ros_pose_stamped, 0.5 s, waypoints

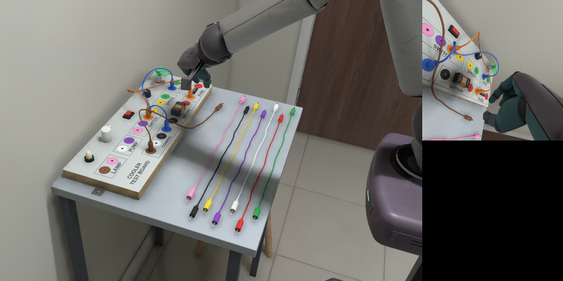R 597 -159 954, -17 -50 -85, 94 -34 1, 8, tips 15 30 124, 15 63 126, 7 43 74, -10 40 66, -21 39 60. Base. Camera 288 787 1534, 22 -76 -61, -94 -32 7
pose: {position: {x: 0.5973, y: -0.1586, z: 0.9541}, orientation: {x: 0.789, y: 0.551, z: -0.221, w: 0.162}}
gripper: {position: 0.0080}
thumb: {thumb_x: 0.0148, thumb_y: 0.0303, thumb_z: 0.1242}
index: {index_x: 0.0154, index_y: 0.0633, index_z: 0.1256}
middle: {middle_x: 0.0067, middle_y: 0.0431, middle_z: 0.0740}
ring: {ring_x: -0.0097, ring_y: 0.0401, ring_z: 0.0660}
little: {little_x: -0.0214, little_y: 0.0388, little_z: 0.0596}
base: {forward: 0.0000, left: 0.0000, turn_left: 0.000}

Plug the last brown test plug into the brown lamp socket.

pose: {position: {x: 0.5748, y: -0.2254, z: 0.9180}, orientation: {x: 0.601, y: 0.674, z: -0.285, w: 0.322}}
thumb: {thumb_x: 0.0148, thumb_y: 0.0304, thumb_z: 0.1242}
index: {index_x: 0.0145, index_y: 0.0638, index_z: 0.1252}
middle: {middle_x: 0.0066, middle_y: 0.0432, middle_z: 0.0741}
ring: {ring_x: -0.0097, ring_y: 0.0400, ring_z: 0.0656}
little: {little_x: -0.0212, little_y: 0.0388, little_z: 0.0597}
base: {forward: -0.0002, left: 0.0001, turn_left: 0.000}
